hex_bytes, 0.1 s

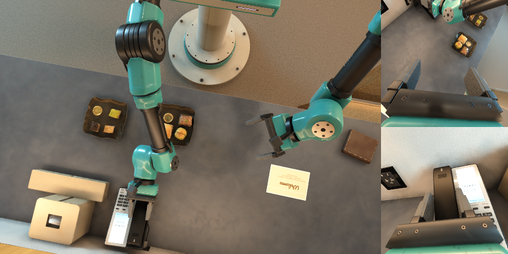R -165 965 -172, -13 8 -99, -99 0 13, 47. L 198 812 66, -73 65 -20, -27 -1 96, 94. Camera 1058, 0 99 12, 100 0 0

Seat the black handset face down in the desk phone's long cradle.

7F38048097FF7DA81CA3A800800800800800800000
